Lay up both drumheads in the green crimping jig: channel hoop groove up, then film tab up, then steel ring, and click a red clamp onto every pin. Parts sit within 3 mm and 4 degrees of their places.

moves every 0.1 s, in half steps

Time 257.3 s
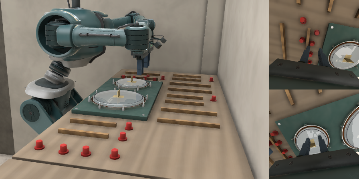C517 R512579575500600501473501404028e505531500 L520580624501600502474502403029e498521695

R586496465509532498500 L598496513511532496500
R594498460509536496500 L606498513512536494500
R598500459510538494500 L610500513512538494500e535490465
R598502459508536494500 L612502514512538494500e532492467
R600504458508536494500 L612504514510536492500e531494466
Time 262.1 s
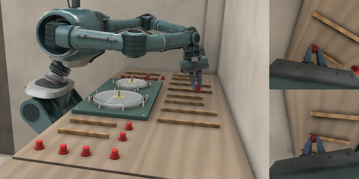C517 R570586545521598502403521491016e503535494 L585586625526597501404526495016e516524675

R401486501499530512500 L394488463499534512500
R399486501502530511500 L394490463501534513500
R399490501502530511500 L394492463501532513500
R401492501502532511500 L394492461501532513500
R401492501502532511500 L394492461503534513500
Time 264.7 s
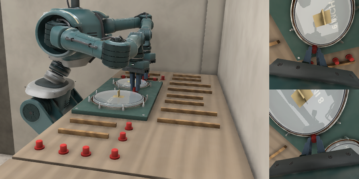C517 R505591546501600500417500556017e490541473 L514591602502600499424502565017e515523676

R498542500 L499546504
R499540498 L500544502
L500536502
hold
R499536498
R499534498 L500534502
R499526498 L500526502
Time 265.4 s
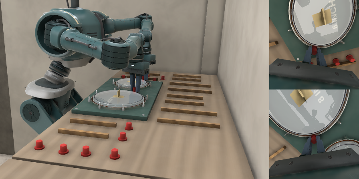C517 R505592546501600500417500556016e490542473 L514592602500600499425501566016e516524676

R499516498 L500516502
R499506498 L500506502
R499496498 L500496502
R499494498
L500494502
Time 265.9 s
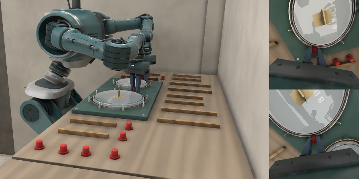C517 R505592546500600500417500556016e490542473 L514592602499600499425500566016e516524676

hold
hold
R499494498500500500510 L500494502500500500510
R499494498500500500507 L500494502500500500507
hold
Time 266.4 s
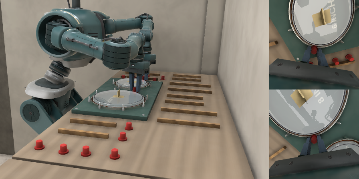C517 R505592546500600500417500556022e490541472 L514592602499600500425500566022e515523676

hold
R500500500
R500490500 L500490500
R500476500 L500478500e497482503
R500462500 L500464500
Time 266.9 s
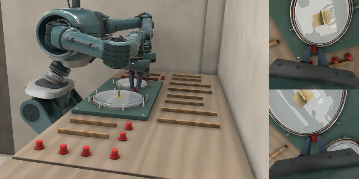C517 R505590545500600500417500556023e490540472 L514590602499600499424500566023e515522677

R500456502 L500458500
R500464502 L500462500
R502474500 L500474500
R502488500 L500488500
hold
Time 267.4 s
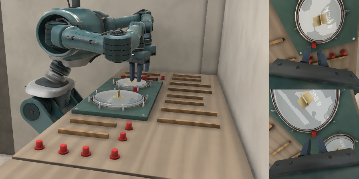C517 R505581546500600500417499555023e491535473 L514581602500600499425500566023e514518677

hold
hold
B496498500
B487492500
B473484500
B461477500
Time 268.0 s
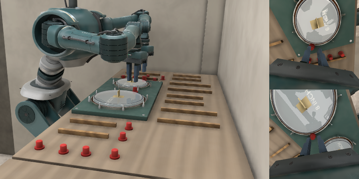C517 R500581544499600500417499555023e485535471 L509581600499600499425500566023e508518675

B453473500
B452472500
B456474500
B465479500
B478487500
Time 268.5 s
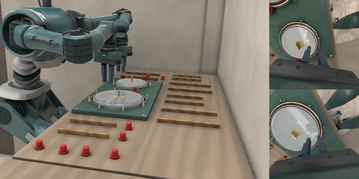C517 R474581534500600500417500555023e460535462 L483581591500600500425500566023e483518666

L502502500500500502500
hold
hold
hold
hold
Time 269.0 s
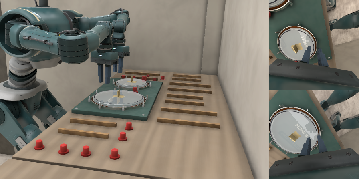C517 R473581534500600500417500556023e458535461 L481581590499600499425500566023e481518665

hold
R501496488 L501498502
R501492471 L501494504500498500500
R502492441500502500500 L506492510500496500500
R501494416500504500500 L508494516500492500500
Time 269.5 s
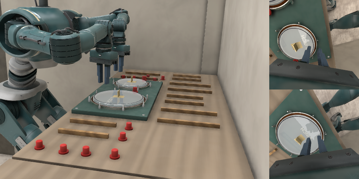C517 R473579525500600500417500556023e454535456 L482580592499600499423499564023e480518666

R501498398500504500500 L514496526500490500500
R501498389 L517496533500488500500
R502500385500504500500 L521498542500484500500
R502500385 L524500547500482500500
R502502385498504500500 L525502549500482498500
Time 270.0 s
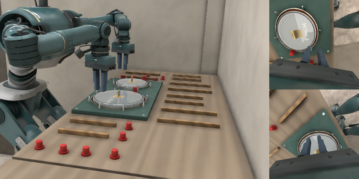C517 R473579496500600501419499559023e430535439 L487580601499600499415500553023e474520675

R504504386498504500500 L525502549502482499500
R504504386 L525504551502480500500
R502504385500504502500 L525506551500480500500
R502504387 L525508551500480500500
R502506387498504500500 L525508549500482500500
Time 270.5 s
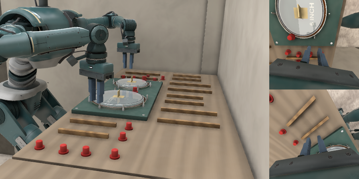C517 R473580466499600501421499561023e409534433 L494581614499600499407500537023e465523683

R502508385498504500500 L526510547500482500500
R502508385498504500500 L522512544500482500500
R502508385 L521512542502484500500
R502510387498504500500 L518512535502486499500e483498510
R503512390 L515512530500488498500
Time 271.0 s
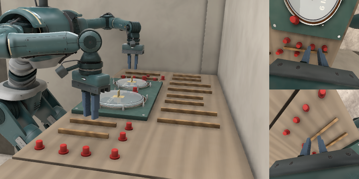C517 R474582437500600501423499564023e400533432 L499584625500600499403500524023e459525688

R502514394500504500500 L513512524500490500500
R502514406 L508514518
R501516424e507496497 L506514512500496500500
R503516453 L503510505
R504512474498502500500 L501508502
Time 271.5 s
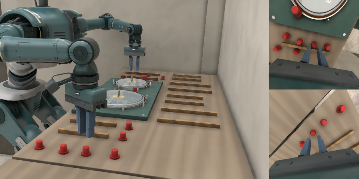C517 R474586418500600502424499565023e401533432 L501587628500600499402500519023e457526689

R500510490 L500504500
hold
R500500500
hold
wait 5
R501500502
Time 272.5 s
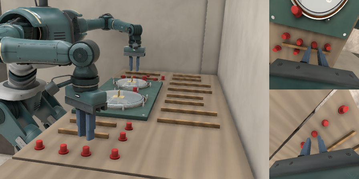C517 R474587416500600501425499566023e401533432 L501587628500600499402500519023e457526689

hold
hold
hold
R500512500 L500512500
R500524502 L500526500
R500540502 L500540500
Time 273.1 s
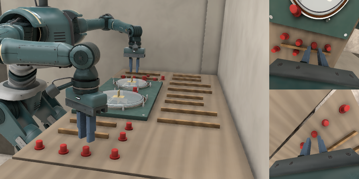C517 R474589417500600501425499566023e402534432 L501590628500600499402500519023e457527689

R498546501 L500546500502500499500
R498542500 L498542501
R500532500 L498532501500500500500
R500518500 L500518500
hold
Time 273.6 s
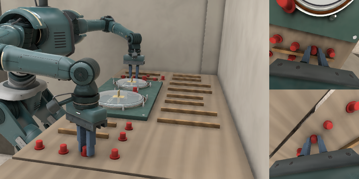C517 R474598417500600501425499566023e402535432 L501599628500600500402500519023e458529689

hold
R500502500500500500477 L500502500500500500477
hold
hold
hold
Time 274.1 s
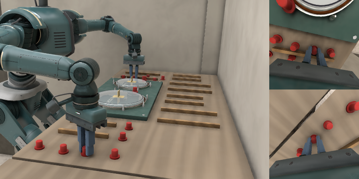C517 R474598417500600501425500566017e402535432 L501598628500600500402500519017e458529688

R500500500 L502500500
R500488500 L502492500
R501476502 L500478498
R502466511500498500500 L500460492500498500500
R500466527 L503448480500494500500
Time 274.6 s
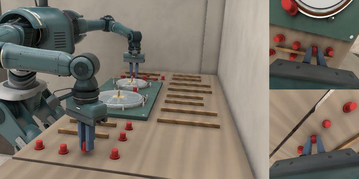C517 R474594418500600501425500566017e401535432 L501594628500600500402500519017e458528689

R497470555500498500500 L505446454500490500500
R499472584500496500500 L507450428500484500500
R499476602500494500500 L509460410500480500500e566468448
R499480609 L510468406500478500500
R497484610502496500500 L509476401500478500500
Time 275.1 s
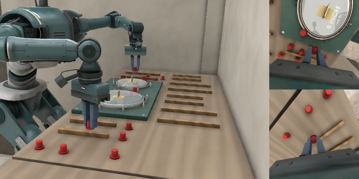C517 R474587439500600500422500563017e400534432 L503583610500600500400500504017e471521678

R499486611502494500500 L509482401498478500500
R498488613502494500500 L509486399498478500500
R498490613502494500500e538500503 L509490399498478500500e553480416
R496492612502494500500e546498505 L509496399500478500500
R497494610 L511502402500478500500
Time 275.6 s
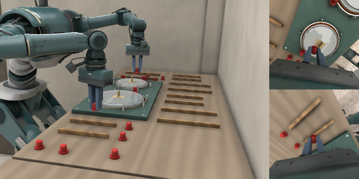C517 R473584468500600500419500559017e408534432 L505579584499600500401500484018e486517656

R497496610500496500500 L508510405498478500500
R498500606500494500500 L508516414499480498500
R499504590 L506524432499484498500
R500508572502496500500 L505530452500488500500
R499512547 L504528474
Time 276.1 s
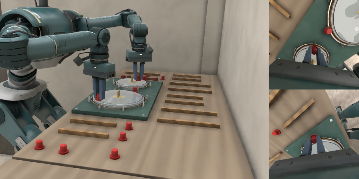C517 R473585493500600500417500556017e425536437 L507584564499600500405500468017e493519637

R498514526 L501522488
R500510510
hold
R500500500 L500500502
hold
hold
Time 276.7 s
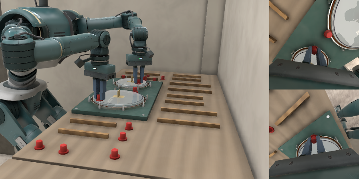C517 R473587496500600500417500555017e427537438 L507587562499600500405500468017e494520635

hold
R502508500 L500508500
R502516500 L500518502
R500524500 L498526501
R500526500 L500528500
R500528500 L500532502
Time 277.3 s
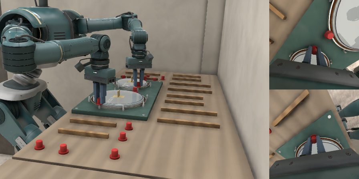C517 R473591496500600500417500555017e427539438 L507591562500600500405500468017e494522635

R500528500 L500532502
R500530500 L499532504
R500536500 L499540504
R500536500
hold
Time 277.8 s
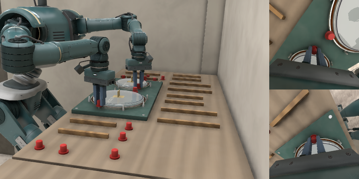C517 R473592496501600500417501556017e427540438 L507592562500600499405500468017e494523635

hold
R500526500 L499530504
R500516500 L499518504e500500502
R500504500 L499508504e500494502
R500496500 L499498504e500494502
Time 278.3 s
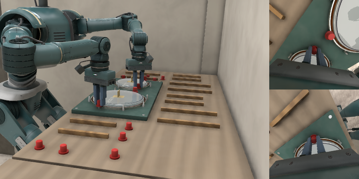C517 R473592496500600500417500555017e427540438 L507592562499600499405499468017e494523635

R500494500 L499496504e500496502
Le500496502
hold
hold
R500494500500500500510 L499496504500500500510
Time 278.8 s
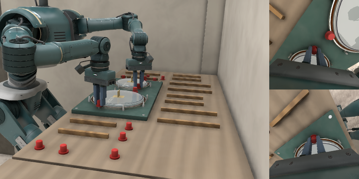C517 R473592496500600500417500556017e427539438 L507592562499600500405499468017e494522635

R500494500500500500507 L499496504500500500507
hold
hold
L500500500
hold
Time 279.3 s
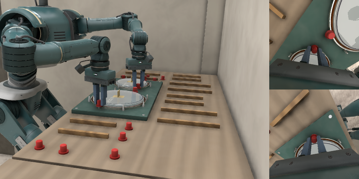C517 R473592496500600500417500556020e427539438 L507592562499600500405499468024e494522635

hold
hold
R500500500 L500500500
R500490500 L500490500
R500478500 L500480500
R501470494500498500500 L501470502
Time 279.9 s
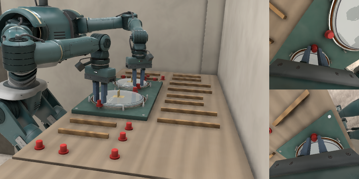C517 R473589496500600500417500555024e427538438 L507590562499600500405499468024e494521636

R504468482500496500500 L502468511500502500500
R512474458500490500500 L507472532500506500500
R518480432500484500500 L509480558500512500500
R523486411500480500500 L514484579500516500500
R526490399500478500500 L517488592500518500500
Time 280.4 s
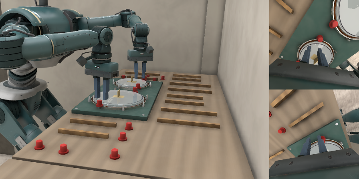C517 R476582483500600501411499546024e420535435 L509583573500600499403500475024e491519646

R527494395500476500500 L518494599500518500500
R525496395498476500500 L518496599500520500500
R525498395498476500500 L518498599502520500500e458502574
R527500395498476500500e488492497 L518500599502520500500e455502570
R527502395498476500500 L518502599500520500500e454506563
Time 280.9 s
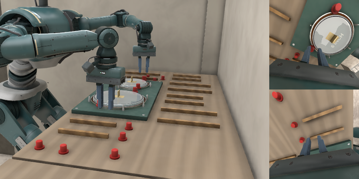C517 R483581456499600501404499527024e413534433 L513582599500600499400500492024e481520667

R526502397498476500500 L518502599500518500500
R526504397498476501500 L520504599500518500500
R529506396500474500500 L518508599502520500500
R526510399500476500500 L517510594502520500500
R525512403498478500500 L514512588500518500500
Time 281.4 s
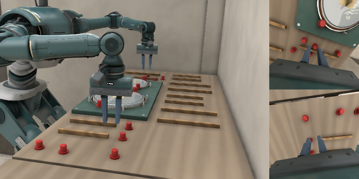C517 R490582429499600501400499506024e416534434 L518583624500600499400500510024e468523681

R521514419498480500500 L513514575500514500500
R517516438498484500500 L511516558502510500500
R512516460498490500500 L506514534502508500500
R507516477498494500500 L504514517
hold
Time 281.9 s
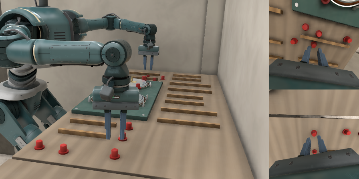C517 R493586414499600501400499493024e422535436 L521587637500600499402500519024e463526685

R502504499 L500504502
hold
hold
hold
R500512502 L500512500
R498524501 L502524500
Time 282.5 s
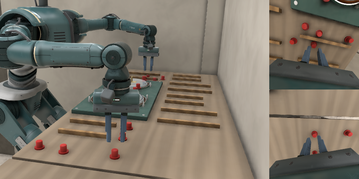C517 R494588414500600500400500493024e423535436 L521589638500600499402500519024e463526685

R498540501 L502540500
R500548502 L500546500498502500500
R501544502 L500544500
R500532500 L500532500
R498518500 L500516500e503494497
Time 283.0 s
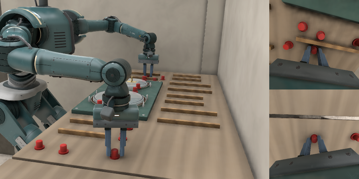C517 R493598414499600500400499493024e422539436 L521599637500600498402500519024e464529685

Le500494500
R500502500 L500502500
hold
R500502500502500500476 L500502500500500500476
hold
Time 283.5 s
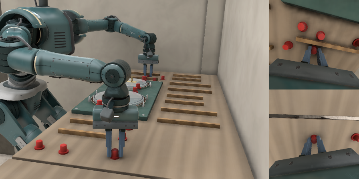C517 R493598414500600501400500493017e422539436 L521599637500600498402500519018e464528685

hold
hold
R500500500
R500490498 L500492500
R502476500 L500480500
R504466511498496500500 L496464493
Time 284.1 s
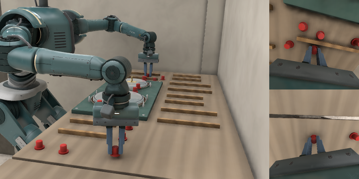C517 R494596414499600501400500493016e423538436 L521597637500600498402500519017e464528685

R506466528498492500500 L489454479500504500500
R513470557500484500500 L478454454500510500500
R519474585502476500500 L467458431500514500500
R523478602502470500500 L460466419500516500500
R524480608500470500500e519492507 L455472413500518500500e529480474
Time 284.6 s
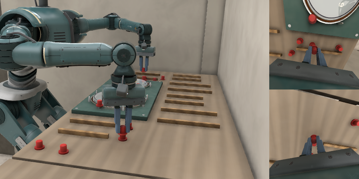C517 R498588433499600500403500474016e423537436 L513585622500600499405501530017e466525683

R523484610500468500500e529490509 L453480411500518502500
R523486610502468500500 L454482409500520502500
R523488610502468500500 L455486409500520500500
R525488611502468500500 L455488409500518500500
R525492611500468500500 L454492409500518500500e546480443
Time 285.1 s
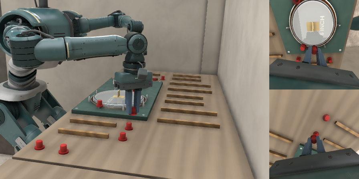C517 R504585462499600500415499447016e432536440 L501581599500600500411500546017e476521672

R525492611500468500500 L454494409498518500500e546482435
R523494610500468500500 L454498409498520500500e543482430
R523498610502468500500 L454502409500520502500
R524500608502470500500 L457506414500518502500
R523500604500470500500 L460510419498516500500
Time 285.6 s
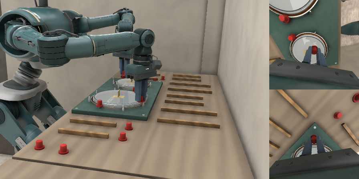C517 R511584491499600500433499426016e447536450 L489582576499600500420499560017e488517653

R520504591500474500500 L466518435498514500500
R516508572500480498500 L473522450500510500500
R511510548500486498500 L484522472500506500500
R506512526500492500500 L493518486
R502508511
